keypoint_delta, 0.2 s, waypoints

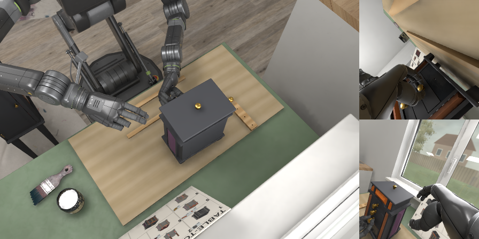R -117 799 389, 61 79 2, 71 -53 -47, 60, tips 15 9 125, 24 84 125, 7 84 126, -10 40 66, -22 39 59. L 18 991 503, 60 -1 -80, 79 -18 59, 12, tips 15 -33 124, 24 -61 125, 6 -60 125, -10 -41 65, -21 -39 58. Base. Camera 1887, 1 90 43, 100 -1 0

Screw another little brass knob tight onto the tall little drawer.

R500500500497502502503497498t500500500i500500500m500500500r500500500l500500500 L500500500490501493509499507t501489497i499504499m500504498r500500497l501500498 B500500500
